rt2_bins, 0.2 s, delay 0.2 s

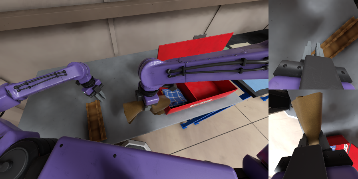R 319 -10 192, 0 0 -100, 91 41 0, 36. L 367 246 87, -14 -31 -94, -92 39 1, 16. Base. Head 9 56. Camera 121 11 601, 55 8 -83, 15 -99 0

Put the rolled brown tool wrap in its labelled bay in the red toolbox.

0 140 114 128 128 128 129 165 128 128 128 128 128 128 213 128 128 128 128 128
